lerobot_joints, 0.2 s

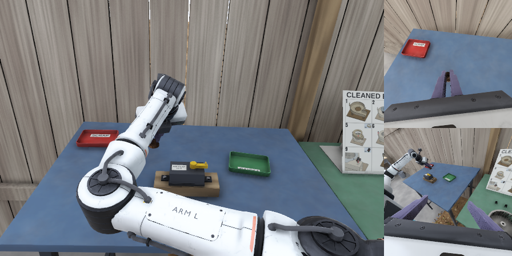R joints 70 40 -18 135 -80 89 45, 334 -54 247, 31 78 -54, 77 -54 -33, 128. L joints 91 95 -77 93 68 -77 -140, 441 685 86, 43 40 -81, 68 -74 0, 12. Torso joints 249. Camera -232 334 520, 84 28 -46, 34 -94 6
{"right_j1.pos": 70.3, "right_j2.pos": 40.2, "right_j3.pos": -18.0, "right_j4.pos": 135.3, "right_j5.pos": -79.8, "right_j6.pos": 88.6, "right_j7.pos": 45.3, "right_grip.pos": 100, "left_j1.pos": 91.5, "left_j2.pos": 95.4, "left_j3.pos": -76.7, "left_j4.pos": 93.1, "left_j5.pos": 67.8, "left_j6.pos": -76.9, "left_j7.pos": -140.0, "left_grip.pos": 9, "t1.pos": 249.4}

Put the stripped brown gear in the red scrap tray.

{"right_j1.pos": 70.3, "right_j2.pos": 40.2, "right_j3.pos": -18.0, "right_j4.pos": 135.2, "right_j5.pos": -79.8, "right_j6.pos": 88.6, "right_j7.pos": 45.3, "right_grip.pos": 100, "left_j1.pos": 90.3, "left_j2.pos": 92.8, "left_j3.pos": -75.9, "left_j4.pos": 84.3, "left_j5.pos": 65.4, "left_j6.pos": -73.9, "left_j7.pos": -142.5, "left_grip.pos": 0, "t1.pos": 249.3}
